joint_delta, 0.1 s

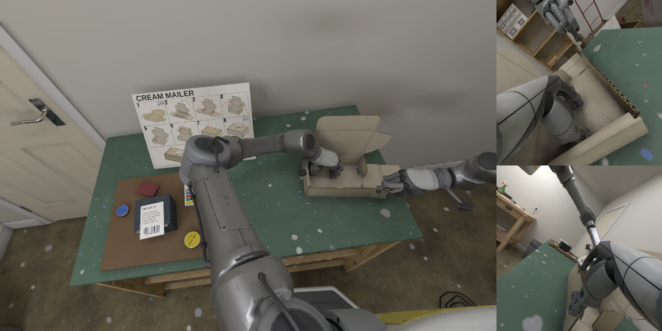R joints 23 66 -43 116 137 -38 -83, 458 -155 89, 6 62 -78, 5 78 62, 30, tips 14 19 122, 16 82 124, 7 48 80, -11 43 71. L joints 71 37 -98 77 -56 30 110, 585 -3 19, 9 -2 -100, 8 100 -1, 47, tips 13 -18 134, 25 -81 135, 6 -83 135, -11 -83 131. Torso joints 797. Base. Camera 133 251 823, 54 3 -84, -4 -100 -6

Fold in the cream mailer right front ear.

R490472496460504481469501t500500500i500500500m500500500r500500500 L487491501483501501487501t500499500i500499501r500500500 B500500500
